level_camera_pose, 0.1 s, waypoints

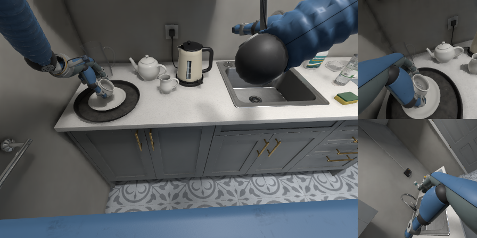R 276 178 541, -2 24 97, 100 0 2, 154, tips 26 -17 196, 37 167 199, 7 168 200, -22 168 194. L -386 496 679, 24 96 15, 25 8 -96, 78, tips 27 -21 198, 42 -124 199, 11 -126 199, -18 -69 90. Camera 602, 0 73 68, 100 0 0
R569545385498524597600500502154t500500500i500500500m500500500r500500500 L404624420524596515525508404078t500500500i500500500m500500500r500500500

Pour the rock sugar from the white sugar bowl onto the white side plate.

R569544385498524597600500502154 L397625424506599515512514402064t503472496i499514498m500515497
